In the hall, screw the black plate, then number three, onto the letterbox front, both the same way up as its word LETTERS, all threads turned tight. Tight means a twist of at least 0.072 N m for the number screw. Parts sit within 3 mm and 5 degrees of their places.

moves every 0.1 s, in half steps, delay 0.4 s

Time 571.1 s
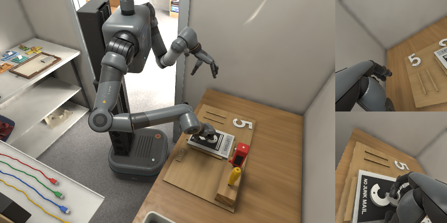C545 R541706402502600503589497546017t517523607i526569609m506544574r487540566e431653384 L548660477500600499401500512096t517513622i529394623m506393625r482393621e492675535

R472502485498538500500
R472502485498538500500
R470502487500538500500
R470502487500538500500
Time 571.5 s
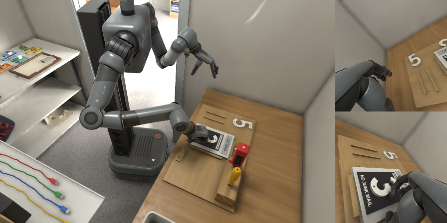C545 R534707399504600502598496519017t517523607i526569609m506544575r487540566e420657392 L548659477500600499401500512096t517513622i529394623m506393625r482393621e492675535

R470502485498538498500
R470502485498538498500
R470502485498538500500
R469504482500536500500
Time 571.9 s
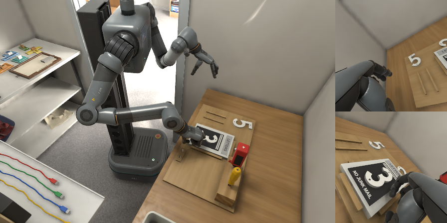C545 R528707396505600501599496490017t517523607i526569609m506544575r487540566e413661403 L548659477500600499401500512096t517513622i529394623m506393625r482393621e492675535

R467510482500524500500
R467514482498512500500
R480510488
hold
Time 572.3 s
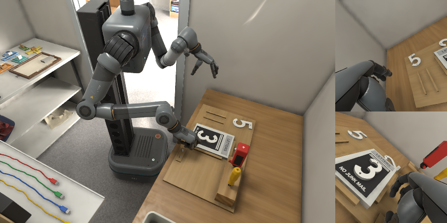C545 R522707392506600499593494462017t517523607i526569609m506544575r487540566e408665416 L548659477500600499401500512096t517513622i529394623m506393625r482393621e492675535

hold
hold
hold
hold
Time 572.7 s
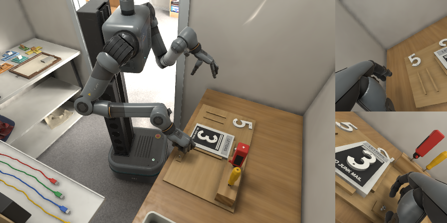C545 R517709390506600498590494457017t517523607i526569609m506544575r487540566e405664420 L547659477500600499401500512096t517513622i529394623m506393625r482393621e492675535

L500498500
L500494500
Re501492504 L500488500e500488500
Re503484507 L500482500e500480502
Re503480507 L500478500e498476502
R500502500e503480507 L500476500e498476502
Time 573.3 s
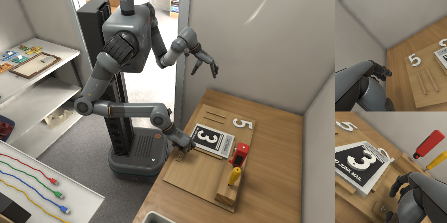C545 R517709390506600498590494458017t517523607i526569609m506544575r487540566e405664420 L548659477500600499401500512096t517513622i529394623m506393625r482393621e493675535

Re503476509 L500472500e500472502
Re505472509 L500470500e500468502
Re505470509 L500466500e500464502
Re506468509 L500462500e500462500
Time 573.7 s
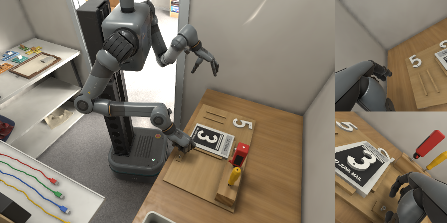C545 R517709390506600498590494458017t517523607i526569609m506544575r487540566e405660421 L548655477500600499401500512096t517513622i529394623m506393625r482393621e493670535

Re506468509 L500460500e500460500
Re506468509 L500458500e500460500
Re508468510 L500456500e500458498
Re508468510 L500454502e500458498
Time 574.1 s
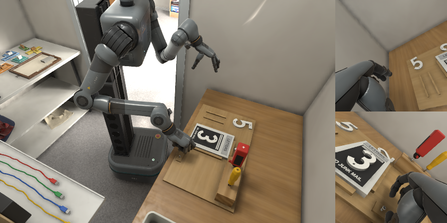C545 R517709390506600498590494458017t517523607i526569609m506544575r487540566e406654423 L548648476500600499401500512096t517513622i529394623m506393625r482393621e493662535

Re510468510 L500456502e500458498
Re510468510 L500456500e500458498
R498500500e511468508 L500456500e502458498
Re511468508 L500458500e502458500
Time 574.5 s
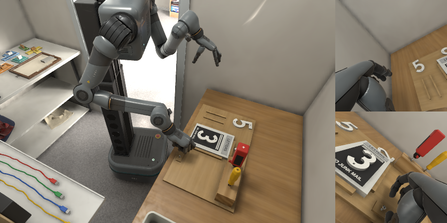C545 R517709390506600498590494458017t517523607i526569609m506544575r487540566e408647425 L548638476500600499401500512096t517513622i529394623m506393625r482393621e493653535

Re513468508 L500460500e500460500
Re515468509 L500462500e498460502
Re515468509 L500464500e495460503
Re515468507 L500468500e495462505
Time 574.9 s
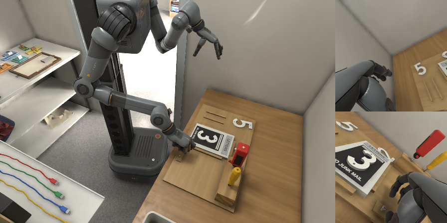C545 R517709390506600498590494458017t517523607i526569609m506544575r487540566e410641426 L548630477500600499401500512096t517513622i529394623m506393625r482393621e493646534

Re513474506 L500472500e497468504
Re511480506 L500476500e500474502
Re508486503 L500480500e500480500
Re506488503 L500484500e500484500
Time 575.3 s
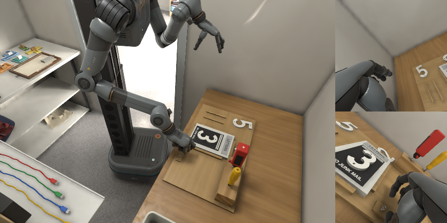C545 R517709390506600498590494458017t517523607i526569609m506544575r487540566e413633428 L548621476500600499401500512096t517513622i529394623m506393625r482393621e493636535

R500498500 L500488500e500488500
L500492502
hold
hold
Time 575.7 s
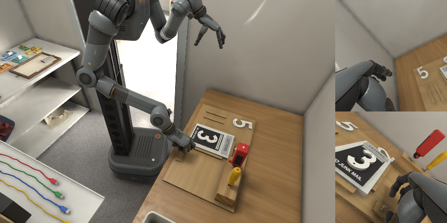C545 R517709390506600498590494458017t517523607i526569609m506544575r487540566e415630429 L548616476500600499401500512096t517513622i529394623m506393625r482393621e492632535

hold
R500508500502500502500t500501501i500498500
R502516502t500505501i500495500
R504518503t500505500
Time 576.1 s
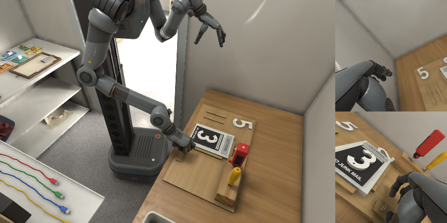C545 R517709390506600498590494458017t517523607i526569609m506544575r487540566e416628429 L548615477500600499401500512096t517513622i529394623m506393625r482393621e492630535

R504516501
R502514500t500500499
R500512500t500500499i500497498m500500499r500500499
Rt500499500i500500499m500500501r500500501
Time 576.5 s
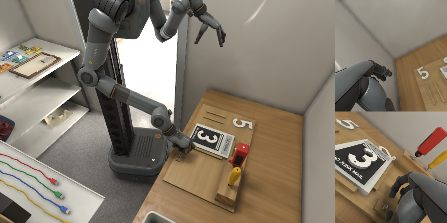C545 R517712390505600499590495458013t517525608i526566609m506544575r487540566e417629429 L548615477500600499401500512096t517513622i529394623m506393625r482393621e492630535

Ri500499499m500500501r500500501
Rt501503499i500497499m500500499r500500499
Rt500501500i500500501m500500499r500500499
Rt500501500i500500501r500499500
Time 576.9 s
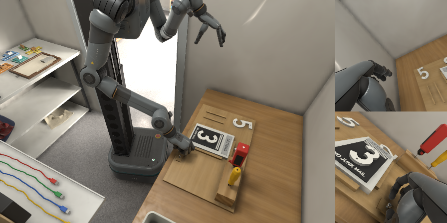C545 R518715390505600499590495458010t517527607i525563608m506544575r487540567e419630430 L548615477500600499401500512096t517513622i529394623m506393625r482393621e492630535

Rt500504501i500497501m500500501r500500501
hold
Ri500495500
Rt500503500i500495500
Rt500503500i500495500
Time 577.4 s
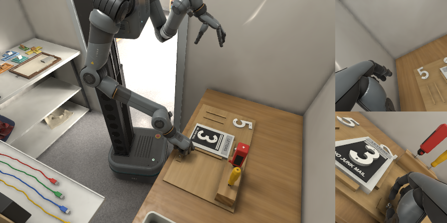C545 R518715390505600498590495458007t518529607i525562609m506544574r487540567e419630430 L548615477500600499401500512096t517513622i529394623m506393625r482393621e492630535

Rt500503500i500495500
Rt500504500i500495500
Rt500500499i500499499
Rt500502498i500498498m500500498r500500498
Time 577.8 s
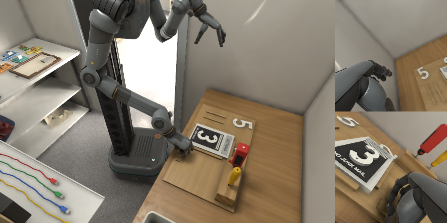C545 R518715390505600499590495458000t518533608i525556609m506544575r487540567e419630430 L548615477500600499401500512096t517513622i529394623m506393625r482393621e492630535

R498500500m500500497r500500497
R500490500t501504499i500497499
R500482502m500500497r500500497
R500478502m500500497r500500497 L498498500
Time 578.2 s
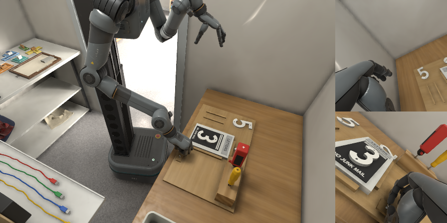C545 R518714390505600498590495458000t517534608i525553609m506544575r487540566e419630429 L548615477500600499401500512096t517513622i529394623m506393625r482393621e492630535

R500480500m500500497
R502486500
Rm500500498r500501499
hold
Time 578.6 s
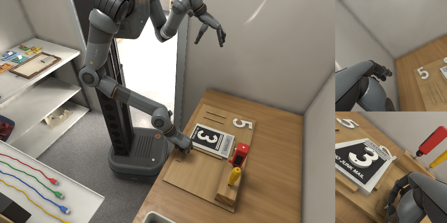C545 R517711390505600498590495458000t517535608i524553609m506544571r487540562e417629429 L548615477500600499401500512096t517513622i529394623m506393625r482393621e493630535

hold
R500482500
R504464501
R523464508 L500500500
R548474517
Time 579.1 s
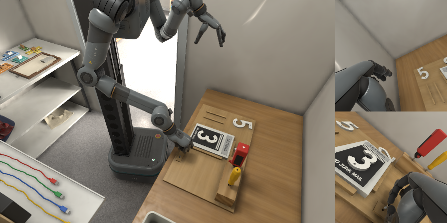C545 R518710390505600499590495458000t517535608i524553609m506544568r487541561e416629429 L548614476500600499401500512096t517513622i529394623m506393625r482393621e493630535

R569486524
R580496528e559520488
R584500531e564520485
R582500529e568518492
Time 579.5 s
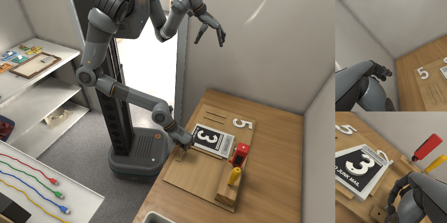C545 R521704391505600499590495458000t517535608i524553609m506544568r487541561e418629428 L547614476500600499401500512096t517513622i529394623m506393625r482393621e493630535

R582500529e571516490
R582500529e571510486
R576500528e568508496
R567502524e562506505
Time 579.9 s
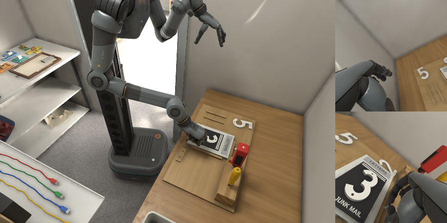C545 R536703396505600498591495458000t518535608i524553609m506544568r487541561e428633427 L548615477500600499401500512096t517513622i529394623m506393625r482393621e492630535

R544510516e542504501
R519518507e521500494
R504514503
hold
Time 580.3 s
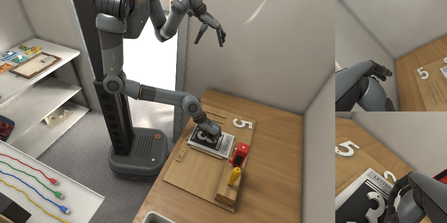C545 R555703403505600498591495458000t518535608i524553609m506544568r487541561e446636425 L548614476500600499401500512096t517513622i529394623m506393625r482393621e492630535

hold
hold
R500502500
R500504498
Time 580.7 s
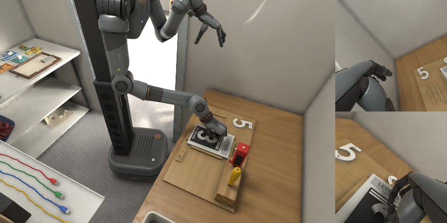C545 R559706405504600498591495458000t518535608i524553609m506544568r487541561e449636425 L548614476500600499401500512096t517513622i529394623m506393625r482393621e493630535

R501504496
R501504496
R500504498
R502504500
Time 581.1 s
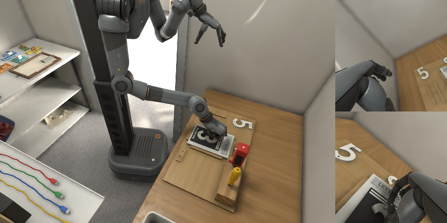C545 R559706405505600498591495458000t518535608i524553609m506544568r487541561e449636425 L548614477500600499401500512096t517513622i529394623m506393625r482393621e493630535

R502504502
R500504502
hold
hold
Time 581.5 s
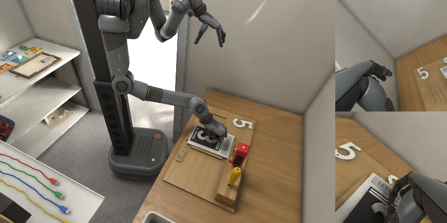C545 R560707404505600498591495458000t518535608i524553609m506544568r487541561e450636424 L548614476500600499401500512096t517513622i529394623m506393625r482393621e493630535

hold
R500506500
R500510500
hold
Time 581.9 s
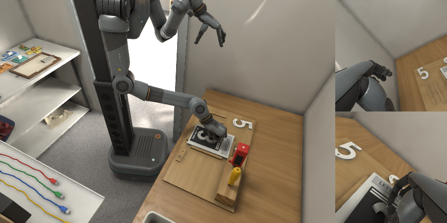C545 R560708404505600498591495458000t518535608i524553609m506544568r487541561e450636425 L548614476500600499401500512096t517513622i529394623m506393625r482393621e493630535

hold
hold
Rt500501500i500498499
Rt500501500i500499500
Rt500499500i500501500
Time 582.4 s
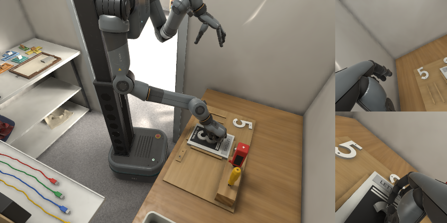C545 R560709404505600498591495458000t518535608i524553609m506544568r487541561e451636425 L548614476500600499401500512096t517513622i529394623m506393625r482393621e493630535

Rt500498500i500502500
Rt500497500i500503500
Rt500493500i501509500m500500503r500499502
Rt500489500i501514500m500500505r500499504
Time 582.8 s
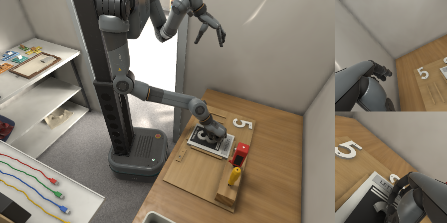C545 R560709404505600498591495458000t517535608i524553609m506544568r487541561e451636425 L548614476500600499401500512096t517513622i529394623m506393625r482393621e493630535

Rt500491499m500500505r500499505
Rt500496500m500500504
Rt500499500r500500502
R494490499
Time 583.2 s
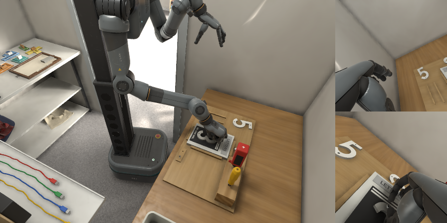C545 R560709404505600498591495458009t517528608i525562609m506544570r487540563e451636425 L548614476500600499401500512096t517513622i529394623m506393625r482393621e493630535

R487470494
R463466481
R431482466
R409496452502500500500
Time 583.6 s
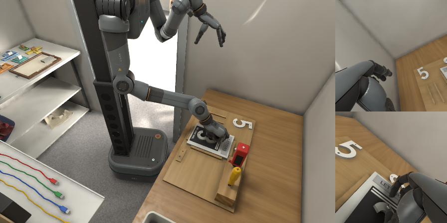C545 R559708404505600498591495458016t517523608i526569609m506544574r487540566e450636425 L548615476500600499401500512096t517513622i529394623m506393625r482393621e493630535

R401500448
R401502448
R401504450
R407506453
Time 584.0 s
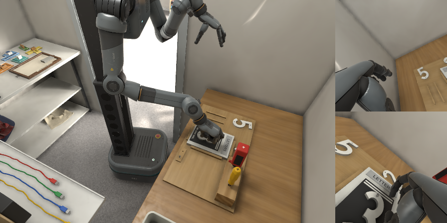C545 R546704397505600499590495458017t517523608i526569609m506544574r487540566e437634421 L548614477500600499401500512096t517513622i529394623m506393625r482393621e492630535

R415510455e439462475
R429516463e455470478
R448520473e473482489
R470518485e488492498
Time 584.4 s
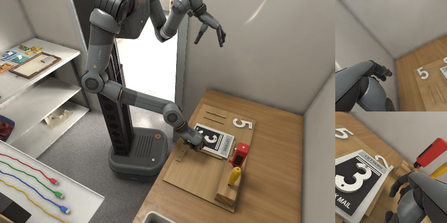C545 R527704388505600499590495458017t517523608i526569609m506544574r487540566e423629418 L548614476500600499401500512096t517513622i529394623m506393625r482393621e492630535

R489508494500500502500e498498500
hold
hold
hold
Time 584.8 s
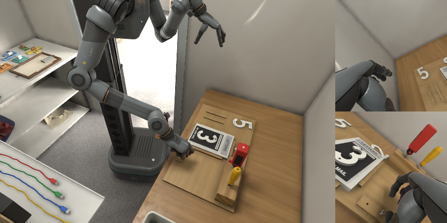C545 R514708381505600499590495457017t517523608i526569609m506544574r487540566e413623414 L547614476500600499401500512096t517513622i529394623m506393625r482393621e493630535

R500510500t500505500i500495500
R502520502
R501524504498502500500
R501520504t500501499i500498499
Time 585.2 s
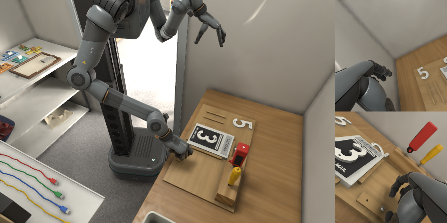C545 R513708380504600499590496458017t517523608i526569609m506544574r487540566e412622414 L548614477500600499401500512096t517513622i529394623m506393625r482393621e493630535

R500518502t500499500
R500514502t500498499i500499499
Rt500500499i500497499m500500498r500500499
Rt500501500i500500501m500500501r500500501
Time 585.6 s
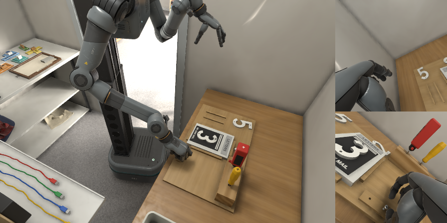C545 R513713381504600499590496457009t517528608i526564609m506544574r487540566e415625417 L548614476500600499401500512096t517513622i529394623m506393625r482393621e493630535

Rt500503500i500499500m500500499r500500499
R500500500t500501501i500502501m500500501r500500501
Rt500502500i500497500m500500501
Rt500504500i500495500
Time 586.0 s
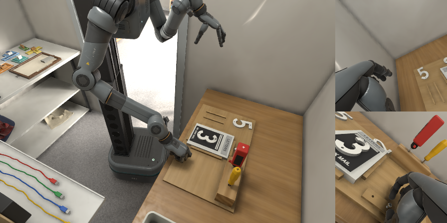C545 R513715381504600499590496457009t517528607i525562609m506544574r487540566e415626418 L548614476500600499401500512096t517513622i529394623m506393625r482393621e493630535

hold
Rt500504500i500495500
Rt500503500i500495500
Ri500495500
Rt500503500i500495500
